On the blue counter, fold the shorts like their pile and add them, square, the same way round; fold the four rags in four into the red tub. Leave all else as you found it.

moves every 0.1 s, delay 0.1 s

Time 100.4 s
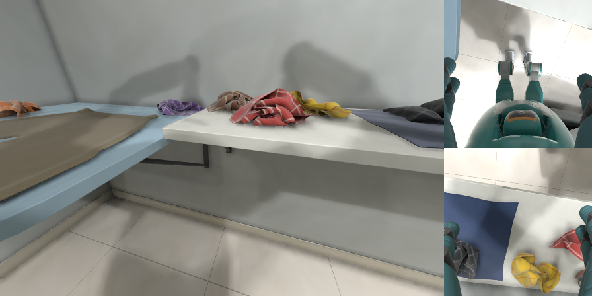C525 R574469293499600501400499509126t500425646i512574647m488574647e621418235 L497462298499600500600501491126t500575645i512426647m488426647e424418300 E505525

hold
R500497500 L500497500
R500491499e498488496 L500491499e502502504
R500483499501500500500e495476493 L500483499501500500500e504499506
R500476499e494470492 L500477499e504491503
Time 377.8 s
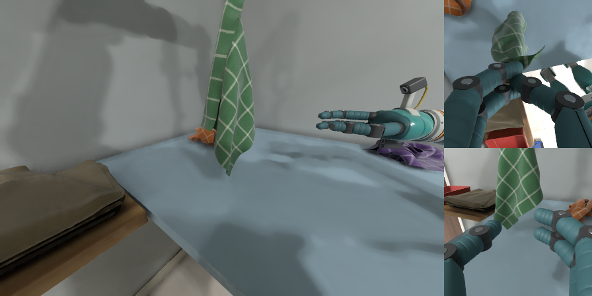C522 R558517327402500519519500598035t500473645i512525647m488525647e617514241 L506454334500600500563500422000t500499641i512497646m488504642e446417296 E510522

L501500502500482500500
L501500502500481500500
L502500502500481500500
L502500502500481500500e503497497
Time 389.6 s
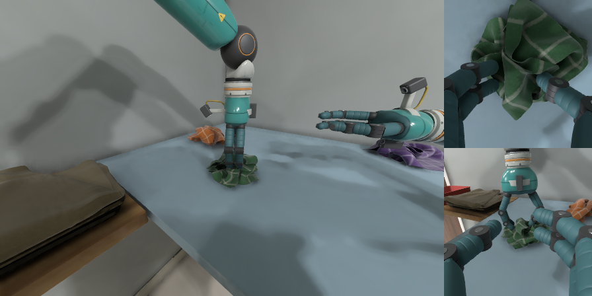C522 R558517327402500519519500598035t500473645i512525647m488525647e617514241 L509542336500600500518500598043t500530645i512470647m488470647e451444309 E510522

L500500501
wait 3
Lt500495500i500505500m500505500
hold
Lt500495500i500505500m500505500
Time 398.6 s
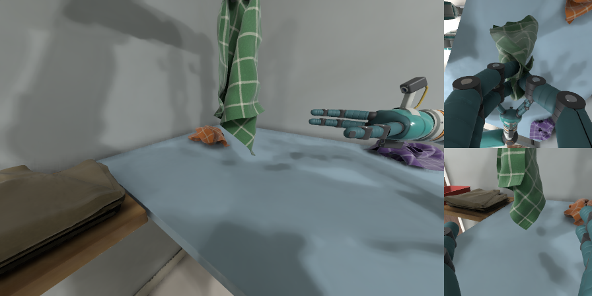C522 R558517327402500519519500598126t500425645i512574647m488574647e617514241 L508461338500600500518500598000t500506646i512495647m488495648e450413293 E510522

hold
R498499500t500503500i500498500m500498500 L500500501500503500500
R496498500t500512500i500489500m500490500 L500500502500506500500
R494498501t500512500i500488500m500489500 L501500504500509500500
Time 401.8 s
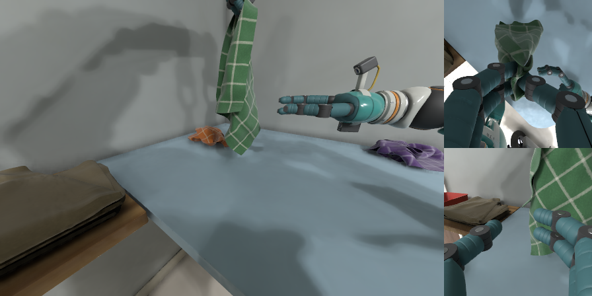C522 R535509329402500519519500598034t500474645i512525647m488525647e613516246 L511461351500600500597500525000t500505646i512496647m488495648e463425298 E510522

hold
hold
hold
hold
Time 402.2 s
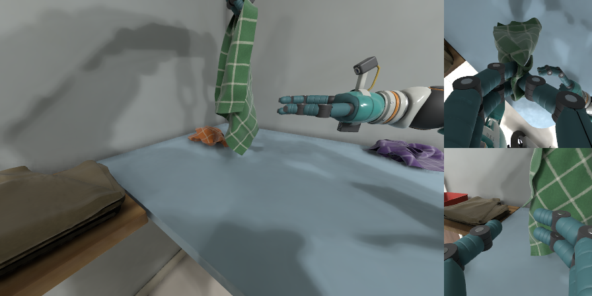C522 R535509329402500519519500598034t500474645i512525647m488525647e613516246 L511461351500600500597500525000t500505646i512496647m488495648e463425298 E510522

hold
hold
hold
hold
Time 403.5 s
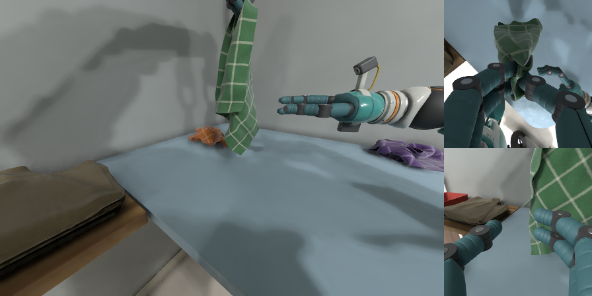C522 R535509329402500519519501598034t500474645i512525647m488525647e613516246 L511461351500600500597500525000t500505646i512496647m488495648e463425298 E510522

R489504502488500502500t500512496i500490497m500490497
R486504503485500502500t500502499i500498499m500497499
R484504503484500503500t500510497i500492498m500492498e498496508
R484504503484500503500t500497503i500503502m500503502
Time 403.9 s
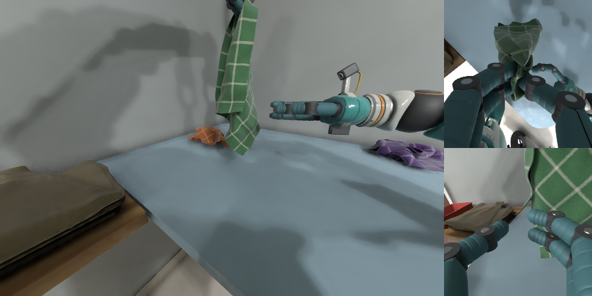C522 R530510330402500518518520596021t500481643i512519645m488518645e612516248 L511461351500600500597500525000t500505646i512496647m488495648e463425298 E510522

R485505503483500503500t500503500i500498500m500498500
R485504503484500503500t500495503i500504502m500504502
R485504503487500502500m500503501
R485502503491500501500t500496501i500503501
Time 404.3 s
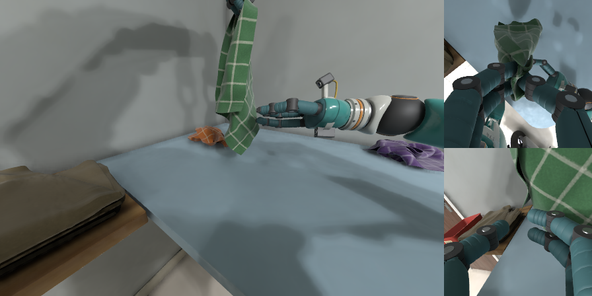C522 R523512331402500518516544588021t500481645i512519646m488519646e610515251 L511461351500600500597500525000t500505646i512496647m488495648e463425298 E510522

R484501503495500501500
R484501503
R484500503
R484499503
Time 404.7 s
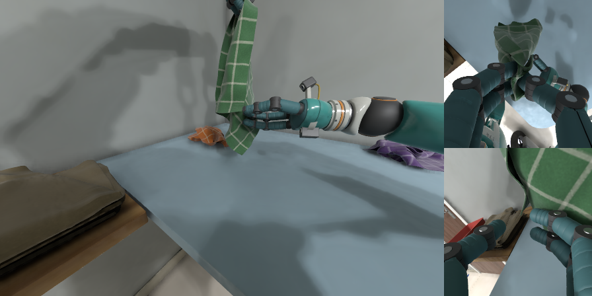C522 R516513333402500518515550585026t500478645i512521647m488521647e607515255 L511461351500600500597500525000t500505646i512496647m488495648e463425298 E510522

R488496505
R492494507
R496493507
R498494505
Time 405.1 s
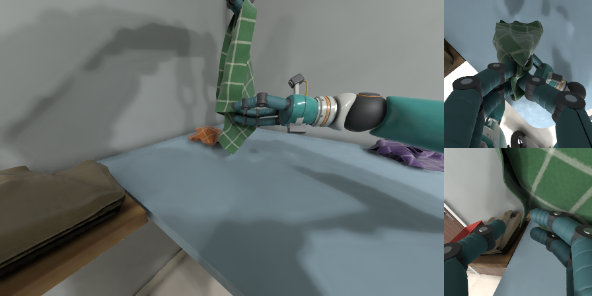C522 R511511335402500518515550585026t500478645i512521647m488521647e604515258 L511461351500600500597500525000t500505646i512496647m488495648e463425298 E510522

R500496503
hold
hold
hold
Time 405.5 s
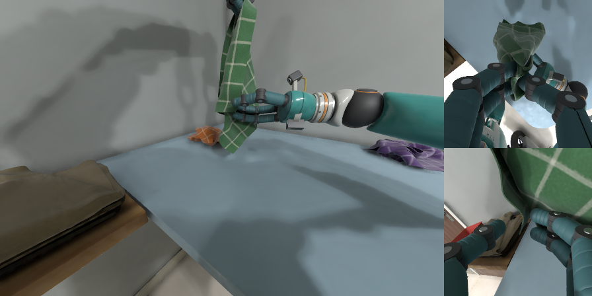C522 R511509336402500518515550585026t500478645i512521647m488521647e603514260 L511461351500600500597500525000t500505646i512496647m488495648e463425298 E510522

hold
hold
hold
hold
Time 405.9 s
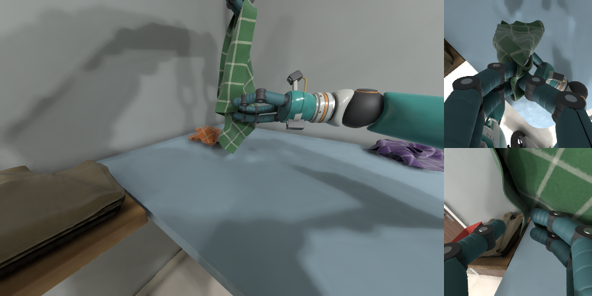C522 R511509336402500518515550585026t500478645i512521647m488521647e603514259 L511461351500600500597500525000t500505646i512496647m488495648e463425298 E510522

hold
hold
hold
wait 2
R496497502
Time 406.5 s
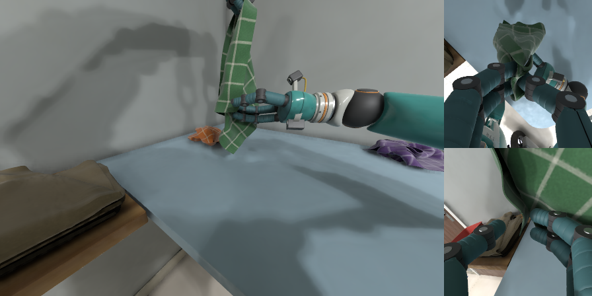C522 R511510336402500518515550585026t500478645i512521647m488521647e603514259 L511461351500600500597500525000t500505646i512496647m488495648e463425298 E510522

R493495504
R495496503
hold
hold
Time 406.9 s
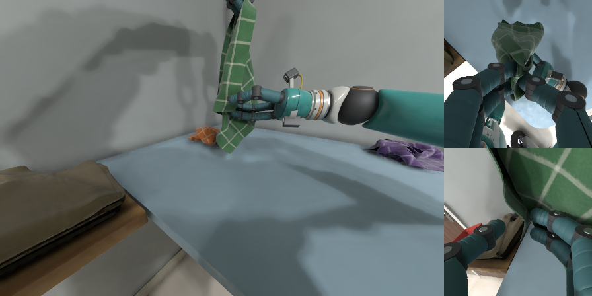C522 R509508337402500518515550585026t500478645i512521647m488521647e602513261 L511461351500600500597500525000t500505646i512496647m488495648e463425298 E510522

R500500500
Ri500499500m500499500
Rt500505500i500495500m500494500
hold
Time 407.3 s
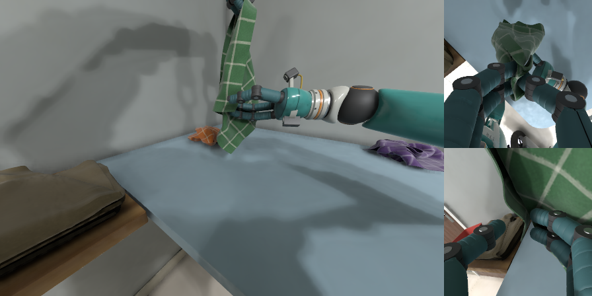C522 R509508337402500518515550585026t500478645i512521647m488521647e602513261 L511461351500600500597500525000t500505646i512496647m488495648e463425298 E510522

Ri500494500m500494500
Rt500505500i500494500m500494500
Rt500505500i500494500m500494500
Ri500494500m500494500
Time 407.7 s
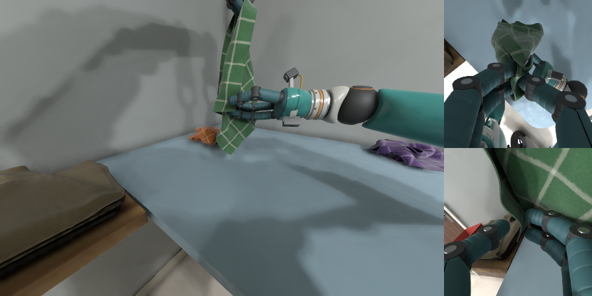C522 R509508337402500518515550585014t500483645i512515647m488514647e602513261 L511461351500600500597500525000t500505646i512496647m488495648e463425298 E510522

Rt500505500i500494499m500494499
Rt500505500i500494499m500494499
Ri500495500m500494500
Rt500505500i500495500
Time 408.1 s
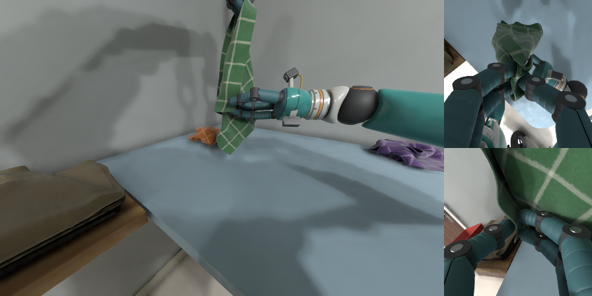C522 R509508337402500518515550585001t500489645i512508646m488507646e602513261 L511461351500600500597500525000t500505646i512496647m488495648e463425298 E510522

Rt500505500i500496500m500495500
Ri500494500m500495500
Rm500495499
Rt500514494i500489495m500489495
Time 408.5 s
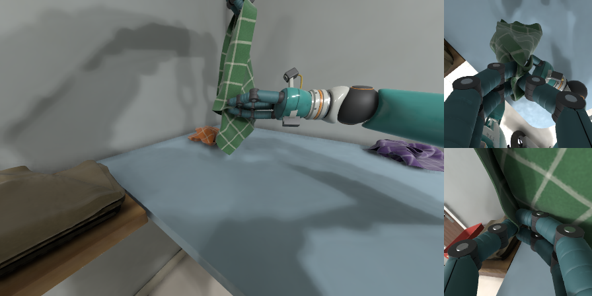C522 R509508337402500518515550585000t500491647i512505648m488504648e602513261 L511461351500600500597500525000t500505646i512496647m488495648e463425298 E510522

Rt500525486i500481489m500480489
Rt500532480i500475485m500475485
hold
hold
hold
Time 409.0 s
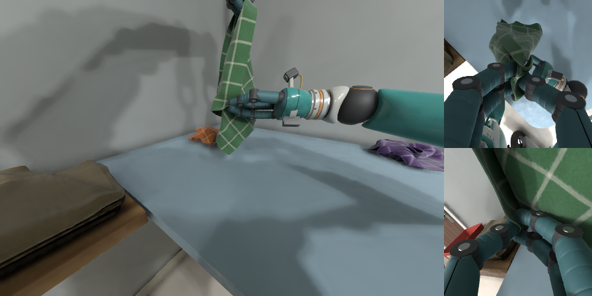C522 R509508337402500518515550585000t500494646i512505648m488499646e602513261 L511461351500600500597500525000t500505646i512496647m488495648e463425298 E510522

hold
hold
hold
hold
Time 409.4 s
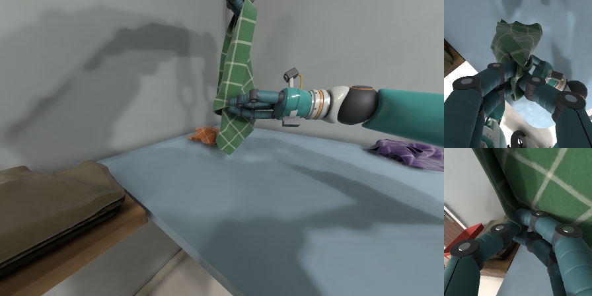C522 R509508337402500518515550585000t500495645i512505648m488499646e602513261 L511461351500600500597500525000t500505646i512496647m488495648e463425298 E510522

hold
hold
hold
hold
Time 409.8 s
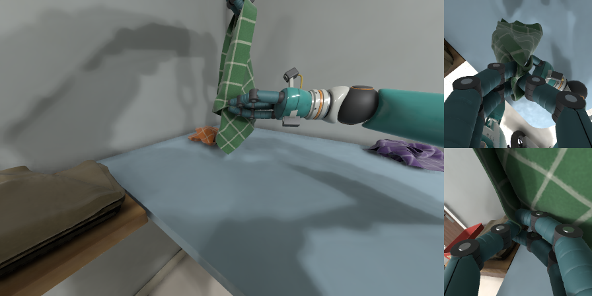C522 R509508337402500518515550585000t500495645i512505648m488499646e602513261 L511461351500600500597500525000t500505646i512496647m488495648e463425298 E510522

hold
hold
hold
hold
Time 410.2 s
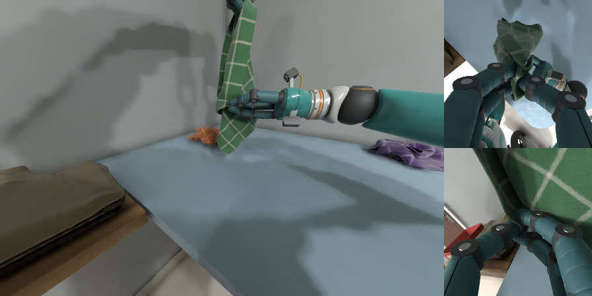C522 R509508337402500518515550585000t500495645i512505648m488499646e602513261 L511461351500600500597500525000t500505646i512496647m488495648e463425298 E510522

hold
Rt500527482
hold
hold
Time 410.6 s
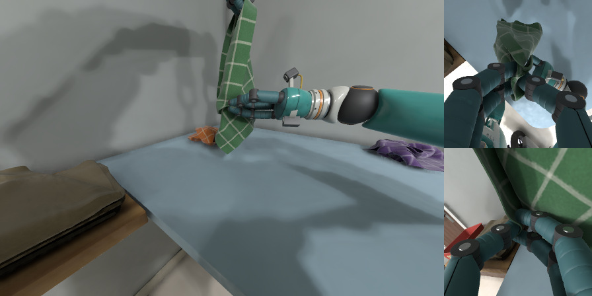C522 R509508337402500518515550585000t500495645i512505648m488499646e602513261 L511461351500600500597500525000t500505646i512496647m488495648e463425298 E510522

hold
hold
hold
hold
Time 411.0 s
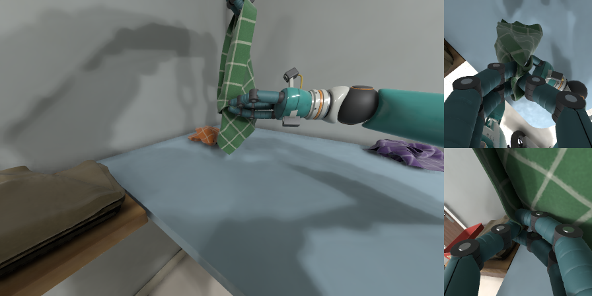C522 R509508337402500518515550585000t500496645i512505648m488499646e602513261 L511461351500600500597500525000t500505646i512496647m488495648e463425298 E510522

hold
hold
hold
R503497499502499497500 L499500500500502500500
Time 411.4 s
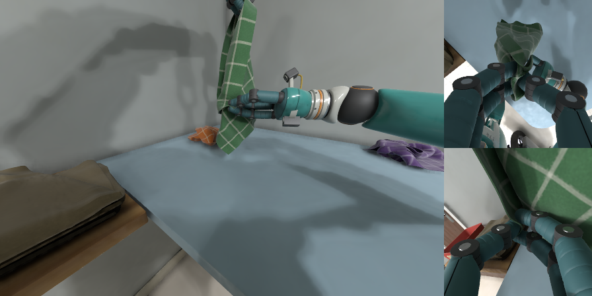C522 R509508337402500518515550585000t500496645i512505648m488499646e602513261 L511461351500600500597500525000t500505646i512496647m488495648e463425298 E510522

R506494499503498493500 L498500499500504500500
R509490499504498489500e515474506 L497500498500505500500
R511488498505497487500e517468507 L496500497500506500500
R513486498506497486500 L496499497500507500500
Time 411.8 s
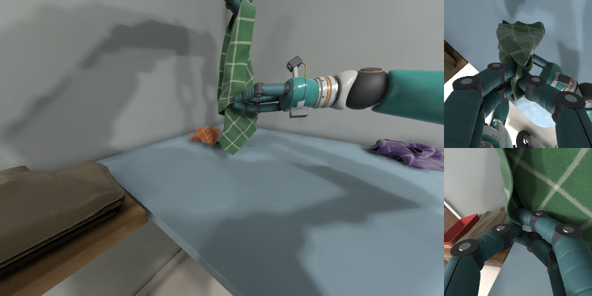C522 R512505337402511516519543588000t500496645i512505648m488499646e606507263 L510461350500600499598500519000t500505646i512496647m488495648e461424298 E510522

R513486498506497485500 L497500497500507500500
R512486498506496485500 L497500497500507500500
R512486497506496486500 L496500497500508500500
R512486497506497486500 L496499497500508499500
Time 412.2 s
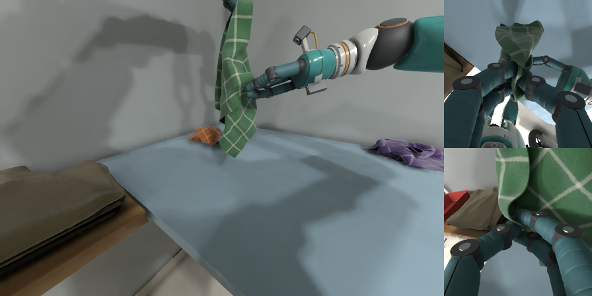C522 R517499336406531512522530593000t500496645i512505648m488499646e611493265 L508461349499600499600501508000t500505646i512496647m488495648e458423298 E510522

R512486498506497485500 L496499497500507499500
R511486498506496485500m500480488 L496500497500507500500
R511486498506496486500 L496500497500507500500
R512486497505496486500 L496500497500507500500
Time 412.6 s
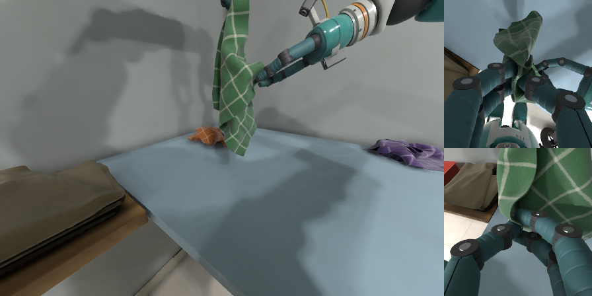C522 R523493334414550512522516596000t500496644i512505648m488499646e614480267 L506461347500600500600500496000t500505646i512496647m488495648e454422299 E510522

R511486497505496485500 L496500497500507500500
R511486497506497485500 L496500497500508500500e494495498
R511486497506497485500 L496500497500508500500e494495498
R510482498503497485500 L497499497501507500500
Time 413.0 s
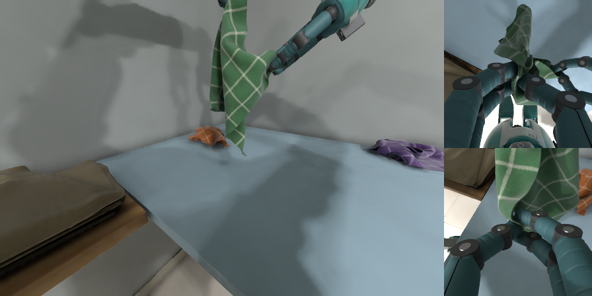C522 R528488333427567513520503598000t500496644i512505648m488499646e614469268 L505461346500600500599500485000t500505646i512496647m488495648e451421298 E510522

R507480499499499485500 L496500497500507500500
R506479499498500484500 L496500497500507500500
R506478499498500484500 L496500497500507500500
R506477498497500484500 L496500497500507500500
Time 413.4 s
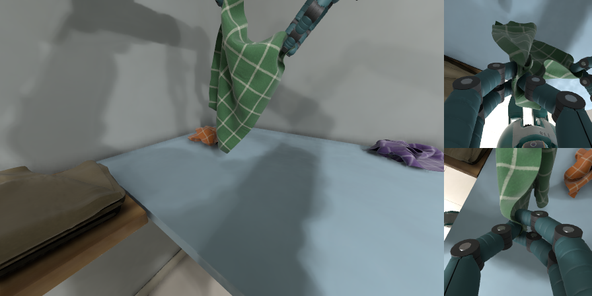C522 R532479332444582511518499598000t500497644i512505648m488498645e610457270 L503461345500600500597500474000t500505646i512496647m488495648e448421298 E510522

R506478498497500484500 L496500497500507500500
R506478499497500484500e479471507 L496500497500508500500
R506479499497500484500e477472507 L496500497500508500500
R506478498497500484500e476474506 L496499497500507500500
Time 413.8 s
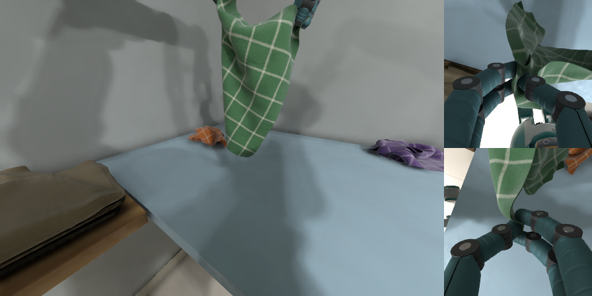C522 R535470331466594507518500598000t500497644i512505648m488498645e602445274 L501461343500600500593500463000t500505646i512496647m488495648e445420298 E510522

R506477498497500484500 L497499497500507500500
R506478499497500484500 L497500497500507500500
R505480499497500485500e474476501 L496501498500507500500
R504484499498500487500e478478499 L496500498500506500500
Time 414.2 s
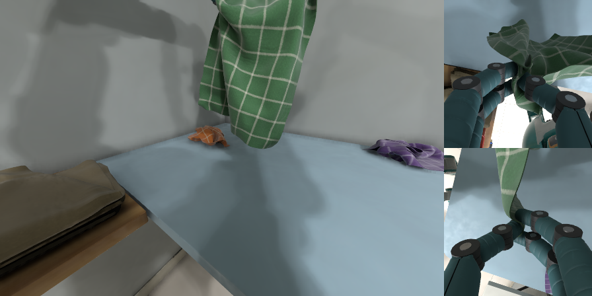C522 R538460330489599502518500598000t500498644i512505648m488498645e590434277 L500461342500600500589500453000t500505646i512496647m488495648e442420299 E510522

R504488499499500490500e484485499 L498500498500504500500
R502494499e492490498
R501498500e498495498
Rt500524484
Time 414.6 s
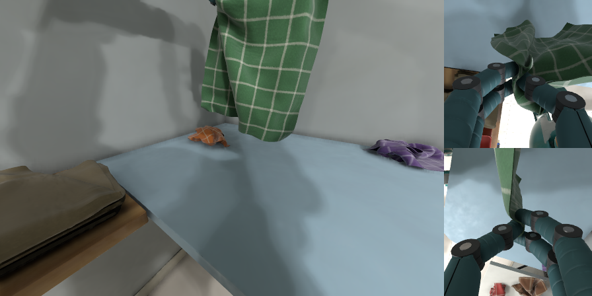C522 R540456330500600500518500598000t500498644i512505648m488498645e583427276 L499461342500600500586500449000t500505646i512496647m488495648e441420298 E510522

hold
hold
hold
L500500500
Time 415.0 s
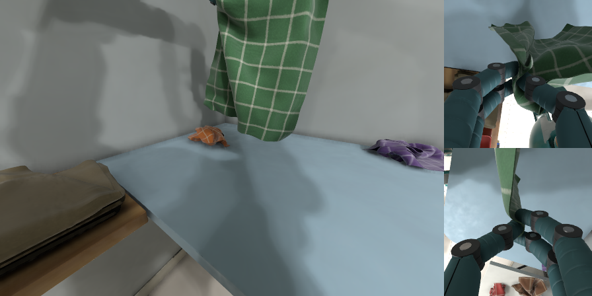C522 R540456330500600500518500598000t500498644i512505648m488498645e583426276 L499461342500600500586500449000t500505646i512496647m488495648e441420298 E510522

hold
hold
hold
hold
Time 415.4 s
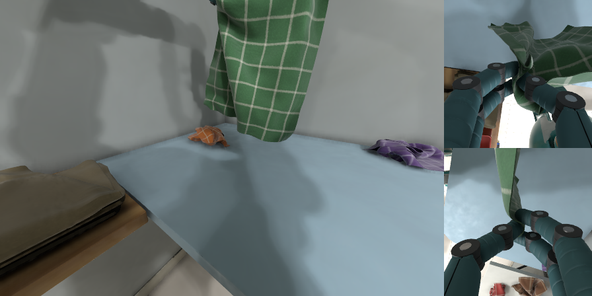C522 R540456330500600501518500598000t500498644i512505648m488498645e583426276 L499461342500600500586500449000t500505646i512496647m488495648e441420298 E510522

hold
hold
hold
hold
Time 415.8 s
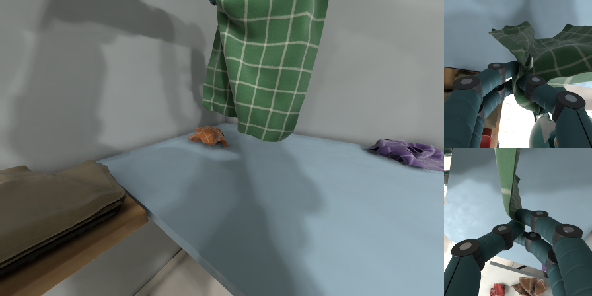C522 R540456330500600500518500598000t500498644i512505648m488498645e583426276 L499461342500600500586500449000t500505646i512496647m488495648e441420298 E510522

hold
hold
hold
hold
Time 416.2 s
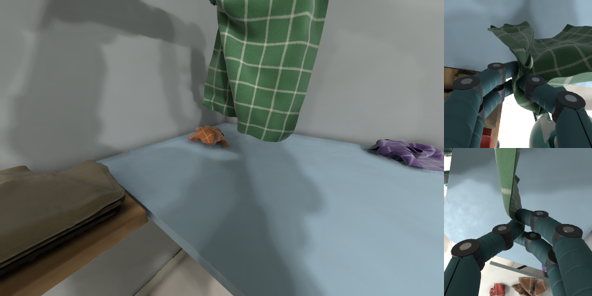C522 R540456330500600500518500598000t500498644i512505648m488498645e583426276 L499461342500600500586500449000t500505646i512496647m488495648e441420298 E510522

hold
hold
hold
hold
